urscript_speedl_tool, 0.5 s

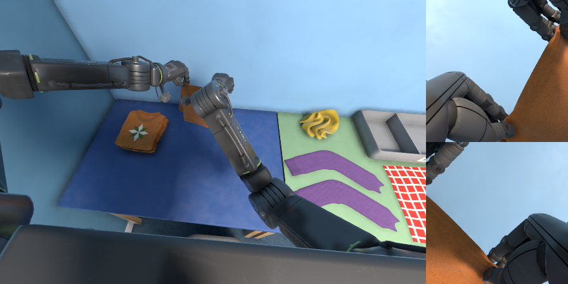R 25 416 468, 17 90 41, 17 -43 89, 1, tips 11 30 104, 18 44 106, 2 44 107, -10 38 102, -23 40 92. L -99 416 516, 16 90 40, -66 40 -64, 0, tips 17 -31 105, 18 -44 106, 4 -42 106, -11 -38 102, -23 -40 92. Base. Head 4 57. Camera 1495, 0 84 54, 100 0 0

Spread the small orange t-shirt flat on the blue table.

speedl(in_tool([-0.019, -0.001, 0.007, 0.08, 0.11, -0.20]), a=5) # right
rq_move(255) # right
set_thumb([0.000, 0.000, 0.000]) # right
set_index([0.000, 0.000, 0.000]) # right
set_middle([0.000, 0.000, 0.000]) # right
set_ring([0.000, 0.000, 0.000]) # right
set_little([0.000, 0.000, 0.000]) # right
speedl(in_tool([0.030, 0.017, -0.007, -0.12, -0.05, -0.22]), a=5) # left
rq_move(255) # left
set_thumb([0.000, 0.000, 0.000]) # left
set_index([0.000, 0.000, 0.000]) # left
set_middle([0.000, 0.000, 0.000]) # left
set_ring([0.000, 0.000, 0.000]) # left
set_little([0.000, 0.000, 0.000]) # left
set_base([0.000, 0.000, 0.000])
set_head([0.00, 0.00])
